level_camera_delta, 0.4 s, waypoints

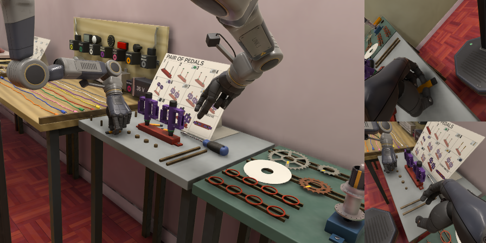R 70 212 775, -47 88 2, 4 0 100, 34, tips 15 22 124, 24 71 125, 6 72 126, -10 41 66, -21 40 59. L -211 392 1025, 0 100 0, -51 0 86, 3, tips 18 -34 106, 19 -58 108, 6 -45 63, -10 -43 56, -22 -41 51. Base. Camera 390, 3 30 95, 100 -9 0

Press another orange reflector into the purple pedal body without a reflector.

R500500500500500500501t500498500i499504501m500498498r500500499l500500500 L500503500500500500497t500493496i502509495m500500500r500501500l501500500 B500500500
